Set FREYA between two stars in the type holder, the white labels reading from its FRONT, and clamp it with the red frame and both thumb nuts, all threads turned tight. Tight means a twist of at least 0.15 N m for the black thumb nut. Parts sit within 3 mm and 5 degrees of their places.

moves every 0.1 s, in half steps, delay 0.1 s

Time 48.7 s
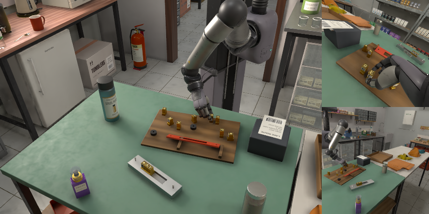C537 R542678472547588490480499402015t513521604i513558606m506537562r492534556e556579481

R503498501503500501500
Rt500505500i500494500
R503498501t500506500i500493500
Rt500506500i501494500
Rt500502499i500497499
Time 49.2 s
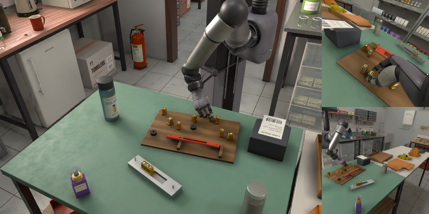C537 R542678472547588491480501402006t513525605i513551606m506537562r492534556e557578481

Rt500507497i501493497m500500499r500500498
R503498501t500508497i501492497m500500497
R503488501t501509497i502491497r500500497
R503476501t501509498m500500497
R502462499m500500497r500500498
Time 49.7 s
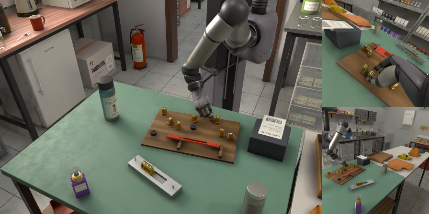C537 R542677472547588491480501402005t512526604i513550606m506537560r492534553e557578481

R499454498r500500498
R492452490500502500500
R480454477500506500500m500500497r500500498
R459458450500512500500
R437462423500518500500
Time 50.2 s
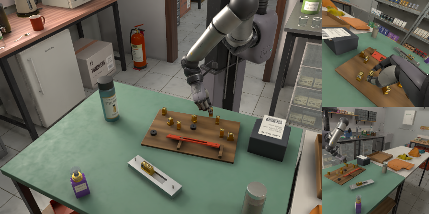C537 R540668470547588490478501403005t512526605i514550606m506537556r492534550e565574483

R417464399500524500500t502508498r500501499
R406468383498528501500
R400474375498530501500e477522483
R398480371498532501500e466530480
R396490372498532501500r500501499
